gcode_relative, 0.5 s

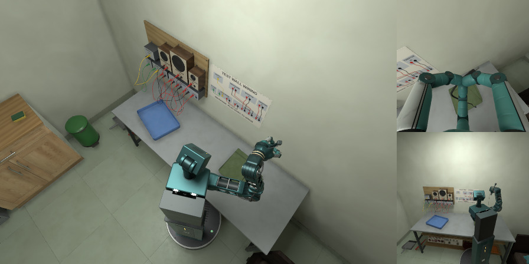R 240 -392 658, 57 -57 -59, -80 -19 -57, 1, tips 0 -8 138, 6 4 135, -10 6 138. Base. Camera -314 -129 1620, 50 12 -86, 22 -98 0

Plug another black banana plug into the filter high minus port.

G91 G1 X106.5 Y89.1 Z11.6 A-11.0 B2.4 C18.4 S4.6
M100 (thumb) 0.0 -4.0 5.0
M100 (index) 5.5 3.0 7.5
M100 (middle) -5.0 3.0 8.1
